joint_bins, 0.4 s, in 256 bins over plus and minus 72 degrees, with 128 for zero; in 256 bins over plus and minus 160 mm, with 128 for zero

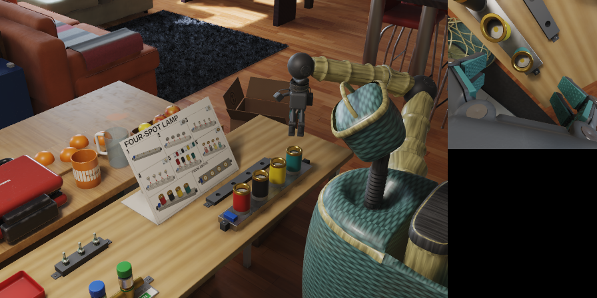R joints 131 72 79 126 -62 -105 24, 498 -341 214, 0 0 -100, 54 -84 0, 112. Torso joints 492. Base. Camera -328 1010 1120, 55 -64 -54, -76 -65 -1

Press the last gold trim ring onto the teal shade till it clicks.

125 128 132 127 128 127 128 255 128 128 128 128
